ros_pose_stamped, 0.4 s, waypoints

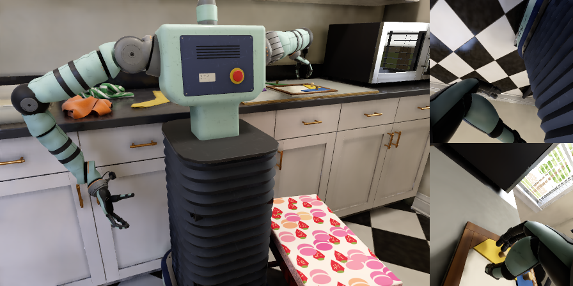R 456 -706 990, -1 -5 -100, -43 -90 5, 33, tips 12 16 105, 18 62 105, 4 62 105. L -40 306 670, -58 -81 -3, 38 -31 87, 81, tips 13 10 103, 18 -89 104, 3 -89 105. Base. Camera -840 304 1201, 87 -32 -37, -35 -94 0
right_pose: {position: {x: 0.4565, y: -0.7057, z: 0.9897}, orientation: {x: 0.975, y: -0.221, z: 0.002, w: 0.025}}
right_gripper: {position: 0.0328}
right_thumb: {thumb_x: 0.0123, thumb_y: 0.0164, thumb_z: 0.1048}
right_index: {index_x: 0.0178, index_y: 0.0617, index_z: 0.1053}
right_middle: {middle_x: 0.0037, middle_y: 0.0618, middle_z: 0.1051}
left_pose: {position: {x: -0.0404, y: 0.3056, z: 0.6698}, orientation: {x: 0.718, y: -0.041, z: -0.374, w: 0.586}}
left_gripper: {position: 0.0806}
left_thumb: {thumb_x: 0.0127, thumb_y: 0.0103, thumb_z: 0.1033}
left_index: {index_x: 0.0178, index_y: -0.0890, index_z: 0.1043}
left_middle: {middle_x: 0.0034, middle_y: -0.0895, middle_z: 0.1053}
base: {forward: 0.0000, left: 0.0000, turn_left: 0.000}

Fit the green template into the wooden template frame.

right_pose: {position: {x: 0.5573, y: -0.6475, z: 0.9802}, orientation: {x: 1.000, y: 0.007, z: 0.004, w: 0.024}}
right_gripper: {position: 0.0322}
right_index: {index_x: 0.0177, index_y: 0.0624, index_z: 0.1050}
right_middle: {middle_x: 0.0029, middle_y: 0.0620, middle_z: 0.1051}
left_pose: {position: {x: -0.0402, y: 0.3054, z: 0.6699}, orientation: {x: 0.720, y: -0.044, z: -0.370, w: 0.585}}
base: {forward: -0.0003, left: 0.0000, turn_left: 0.001}
